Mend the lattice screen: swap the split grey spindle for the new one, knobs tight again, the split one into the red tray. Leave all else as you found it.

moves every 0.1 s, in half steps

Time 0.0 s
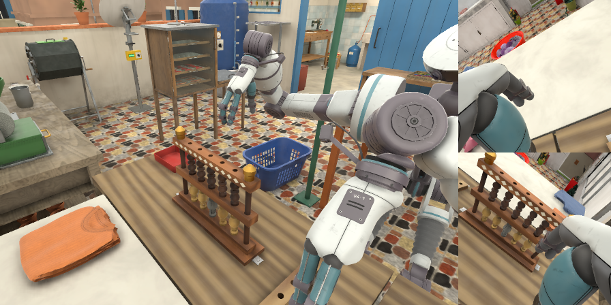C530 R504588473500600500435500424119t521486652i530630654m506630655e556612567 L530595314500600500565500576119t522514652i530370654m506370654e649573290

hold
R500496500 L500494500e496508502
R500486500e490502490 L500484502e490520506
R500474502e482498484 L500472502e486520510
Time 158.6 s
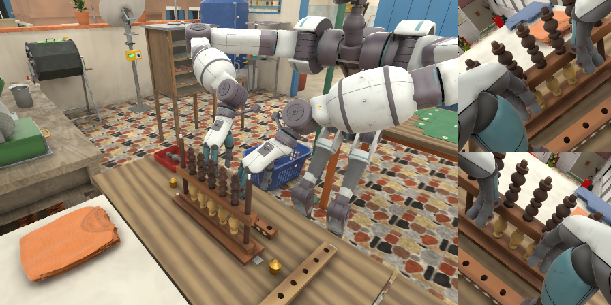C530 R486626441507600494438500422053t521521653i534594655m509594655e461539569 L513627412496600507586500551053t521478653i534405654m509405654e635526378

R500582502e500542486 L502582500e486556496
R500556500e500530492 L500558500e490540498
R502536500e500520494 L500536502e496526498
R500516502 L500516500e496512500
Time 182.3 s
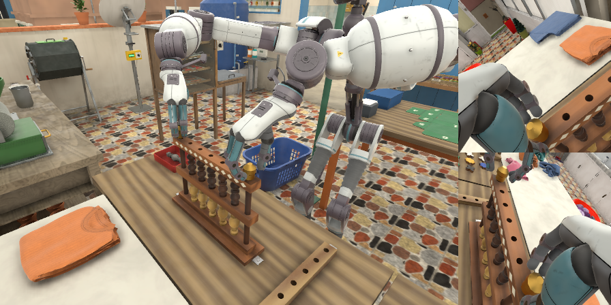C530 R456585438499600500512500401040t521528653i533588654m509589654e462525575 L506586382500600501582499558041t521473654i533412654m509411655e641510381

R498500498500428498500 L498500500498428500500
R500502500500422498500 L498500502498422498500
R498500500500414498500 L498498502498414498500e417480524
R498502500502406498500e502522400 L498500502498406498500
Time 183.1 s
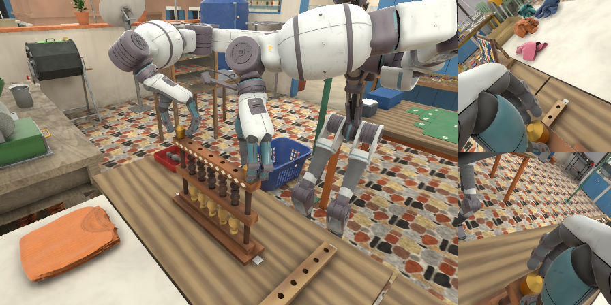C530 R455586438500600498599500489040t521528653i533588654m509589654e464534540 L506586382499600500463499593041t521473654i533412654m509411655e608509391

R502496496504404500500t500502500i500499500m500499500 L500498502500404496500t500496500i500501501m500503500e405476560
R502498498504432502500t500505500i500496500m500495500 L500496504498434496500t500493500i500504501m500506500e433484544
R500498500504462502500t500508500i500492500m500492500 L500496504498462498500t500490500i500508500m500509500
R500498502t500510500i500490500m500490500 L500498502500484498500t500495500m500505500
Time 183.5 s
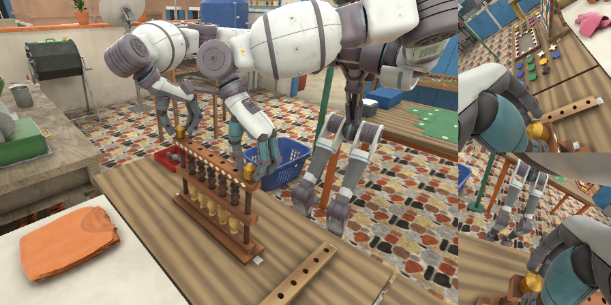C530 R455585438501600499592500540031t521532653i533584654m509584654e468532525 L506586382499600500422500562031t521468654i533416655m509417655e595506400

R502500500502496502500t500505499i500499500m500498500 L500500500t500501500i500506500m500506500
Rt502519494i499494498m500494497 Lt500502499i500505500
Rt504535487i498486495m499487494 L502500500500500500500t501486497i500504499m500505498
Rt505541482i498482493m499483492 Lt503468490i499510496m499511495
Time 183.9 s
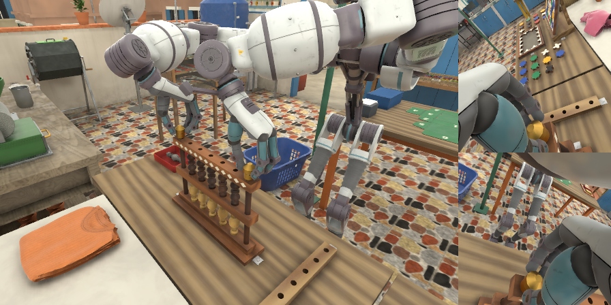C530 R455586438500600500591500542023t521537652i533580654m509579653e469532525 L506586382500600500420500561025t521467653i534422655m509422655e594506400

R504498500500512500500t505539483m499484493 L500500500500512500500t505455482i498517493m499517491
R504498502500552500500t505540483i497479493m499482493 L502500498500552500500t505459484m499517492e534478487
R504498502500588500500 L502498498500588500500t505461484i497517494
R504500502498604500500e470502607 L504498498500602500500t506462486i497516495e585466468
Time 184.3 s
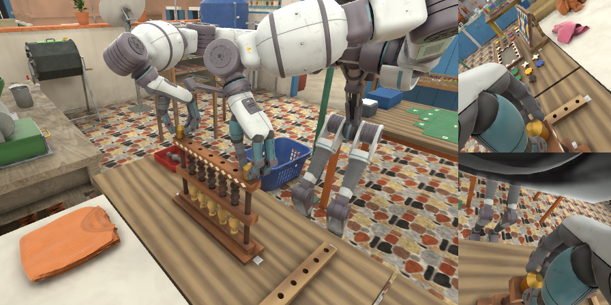C530 R455586438499600501600501509021t521537652i533580654m508578653e466533533 L505586382501600500446500584021t520464653i534422654m509422654e601503397

R504500500498606498500 L502498498500606502500t505464486i497515495m499516493
R504500500498606498500t505539484i498481494m500484493e477494624 L502500498500606502500t505466488i497514496m499515494e603486460
R504500500496604498500t505537485i498482494m500485494 L502500496502604502500t504469489i497513496m499514494
R504500500496600500500i497483494m500486494e491480612 L502500498502600502500t504472490i498512496m499513495e601510462
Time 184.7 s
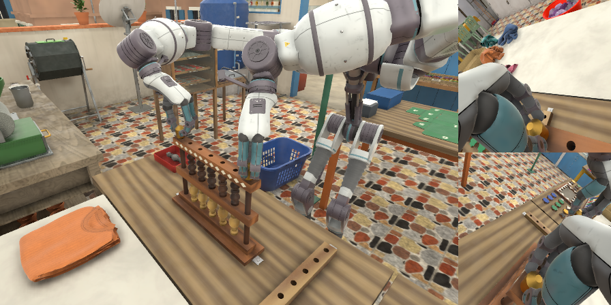C530 R455585438499600501577501437021t521537653i534579654m509578653e462531557 L506586382501600500519500598022t521463653i534421654m509422654e621500389

R504500500496594498500t505535486i497484494 L502500498500594502500t503474491i498512496m499512495
R504500498496584498500t505534487i497485495m499487494e504468576 L502500498500584502500t503475492i498511496m500511495e581524472
R504500498496574500500t505533488m499487495 L502500498502576502500e564516481
R504500498498570500500 L500500498502572502500t502473491i498513496m500512495e550512487
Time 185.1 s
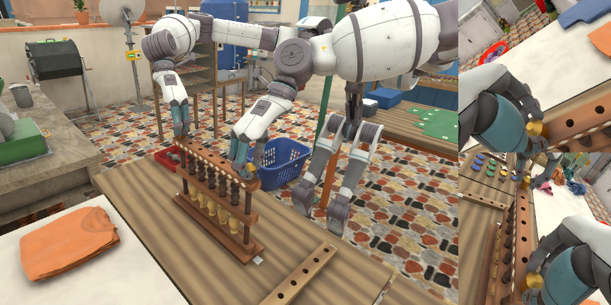C530 R455585438500600501525501403022t521537653i533579654m509578653e462524573 L506586382501600499573500568022t522463653i534420654m509421654e637503384

R504500498498568500500 L500500498502568502500t502471490i498515496m499514494
R504500498498566500500 L500500498502566502500t503469489i498515495m499515494
R504500498498564500500 L500500498502564502500e526538485
R504502498498562500500e504480498 L500500498502564500500
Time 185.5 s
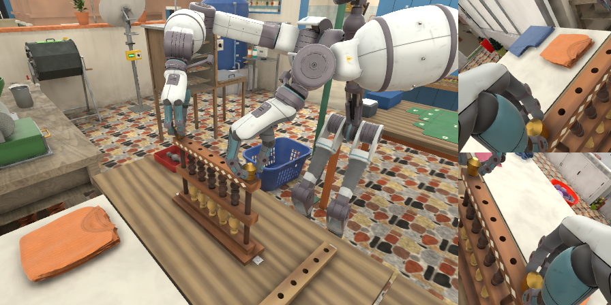C530 R455585438500600500477500403022t521537653i533579654m508579653e464516577 L506586382500600499597500525022t522463653i534421654m508422654e644509380

R504502498500562500500e498504490 L500500500502562500500t502470489m500514494e504542488
R502500498500560500500 L498500500502560500500
R502500498500562502500 L500500500502560500500
R502502496500568502500 L500500500502566500500e476562491
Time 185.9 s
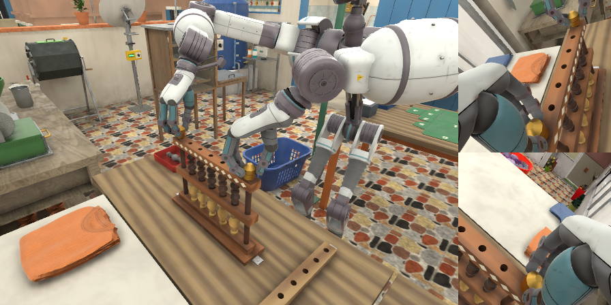C530 R455585438500600500436500423022t521537653i533580654m508579654e464516573 L506586382500600500598500480022t521463653i534421654m509421654e644520378

R502502498500572502500 L500502500500572500500
R502502498500578500500 L500502502500578500500e440552501
R500502498502586500500e512472412 L500502502500586498500
R500502498502594502500 L500502502500594498500
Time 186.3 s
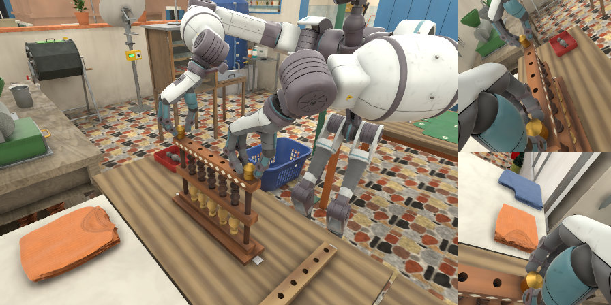C530 R456585438501600499405501470022t521537653i533580654m508579653e465511560 L506586382499600500571500430022t521463653i534421654m509421654e632532378

R498502498502600502500e519484390 L500500502500600498500e383522527
R498502498502604500500 L500500502500602496500
R498502500502606500500e525498391 L500500504498604496500e373500549
R498502500504600502500t503524492i499489496m500491496e534480399 L500500504496598496500t503478494i498510497m500511496
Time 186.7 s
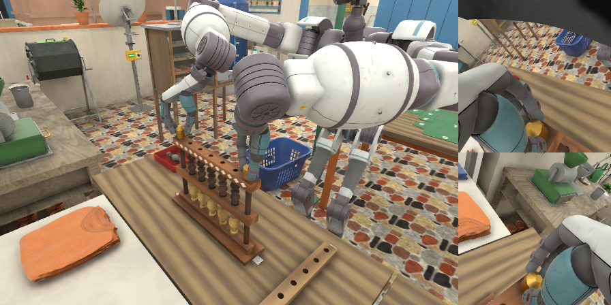C530 R456586438501600499410501543022t521537653i533579654m508579653e469509538 L506586382498600501504501400022t520463653i534422654m509421654e608536386

R498500500504572502500t501507498i500497499m500497499 L500500504496572496500t501493498i500503499m500503499
R498500500502542502500t500499500i500501500m500501500e515496462 L502500504498540496500t500499500i500499500m500499500
L502500502498518496500t500499500
Rt501500500i499501500m500501500 Lt500499499i500498500m500498500
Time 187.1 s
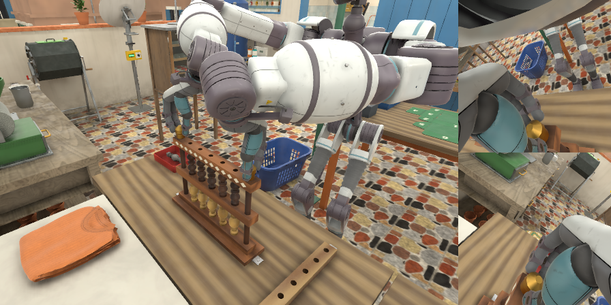C530 R456586438500600500431500572026t520534653i534580654m508580654e473507528 L506586382499600502468501405026t520467654i534421654m509420654e597535392

Ri500502500m500501500 L500500500496500498500t500499499i500498500m500498500
R500502500500502500500t501498500i500504500m500503500 Lt500500499i500496500m500496500
Rt501493500i500508500m500508500 Lt501505499i500492500m500493500
Rt502492500 Lt501506500i500493501m500494500
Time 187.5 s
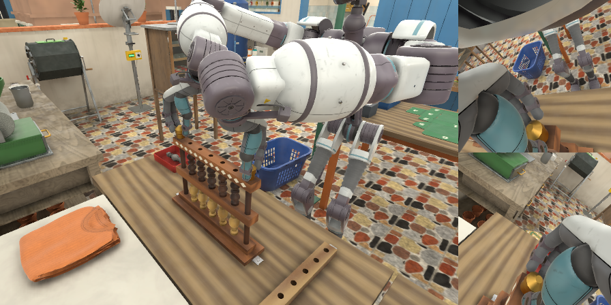C530 R456586438500600500432500573033t521531653i533585654m508584654e473508528 L506586382500600500468500405033t520469653i534416654m509416654e596535392

Rt501495500i500503501m500504501 Lm500496500
R500500500500490500500t500499500 L500500500500490500500t501501500
R500500500500452500500t500501500e491488536 L500500500500452500500e549500473
R500500500500416500500m501500500 L502500498498414500500t500499500
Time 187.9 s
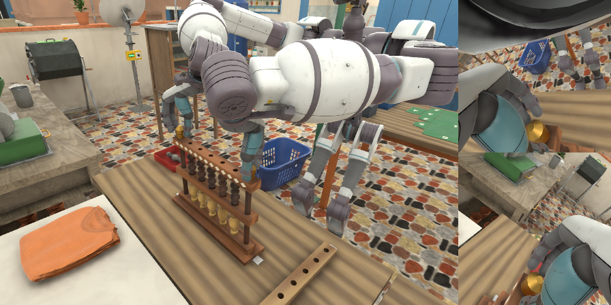C530 R455586437500600500422500562041t521527653i533588655m508588655e472507531 L505587382501600500482500402041t521473653i534411655m509412654e600535390

R504496502500398500500e478488594 L504498498500398502500e619498447
R504496504500394500500 L504496502502396504500
R502498504498394498500e477506614 L502498502502394504500e627484461
R500502504498398498500 L500502500502396504500
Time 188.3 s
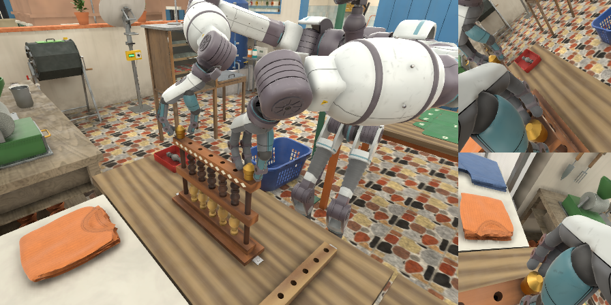C530 R456586438500600501400500490040t522527653i533588655m509588655e468506551 L506586382501600499555498417040t521472653i534411655m509412654e625533380

R498500502496406498500e484524602 L500500500500406504500e600464482
R498500500496414498500 L500500500500414504500
R498498500496422498500e494514572 L500498500500422504500e560444497
R498498502496430498500 L502498500502430504500
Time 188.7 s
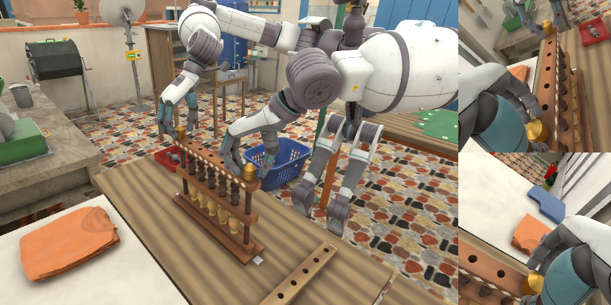C530 R456586438500600501426500432040t522527653i533588655m509588655e465510569 L506586382501600500594499467040t521472653i534411655m509412654e641523378

R498498500496434498500e497516544 L502498500500436504500e526432511
R498502500498436498500 L500502500500436502500
R498500500498438498500 L498498500498438502500
R496500502498440498500 L500500502498438500500e492450516
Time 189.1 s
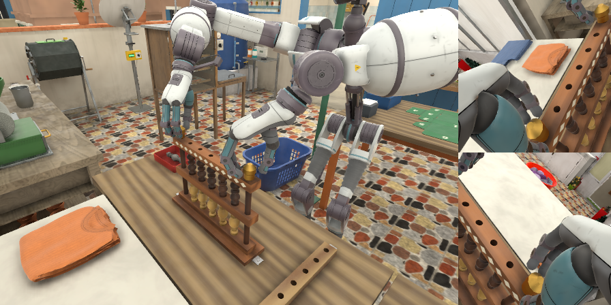C530 R456586438500600501466500406040t522527653i533588655m509588655e465514576 L506586382500600500599500514040t521472653i534411655m509412654e644509381

R498500500498440498500 L500500502498438500500e488486506
R500500498498436498500e486566496 L500502500498436500500e486520496
R498502496500432498500 L500504498500434500500e480544490
R496504498500430498500 L498502498498430500500e468540493
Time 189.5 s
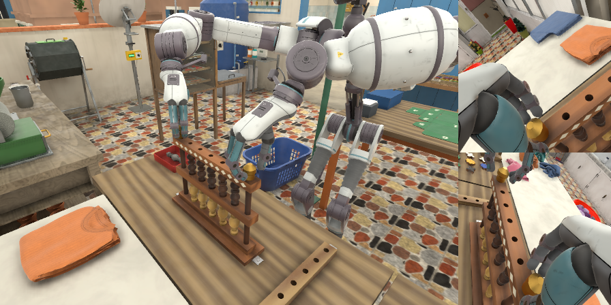C530 R456586438500600500513500401040t522527653i533588655m509588655e462525575 L506586382500600501582500558040t521472653i534411655m509412654e641512380

R498498498500426498500 L498500498498424500500
R500500502500420498500 L500500502498420498500
R498498500500414498500 L498498502498414498500e415480524
R498502498502406500500 L498500502498404498500
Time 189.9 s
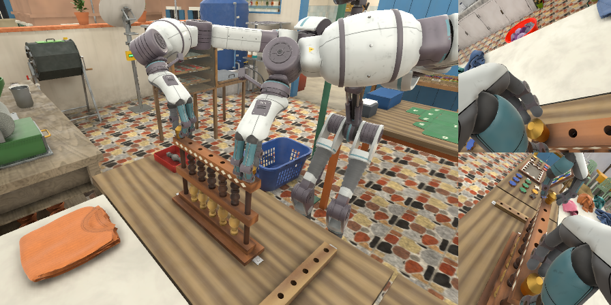C530 R456585438500600499566500425040t522527653i533588655m509588655e461533563 L506586382499600501535499594040t521472653i534411655m509412654e629512383

R500502496502398500500 L498500500498398498500e391476542
R500504498504394500500e517510376 L500504498498396496500e389484545
R500500498504394500500e527488377 L500498498498396496500e395494548
R500498498504396500500 L500500502500394496500e397486556
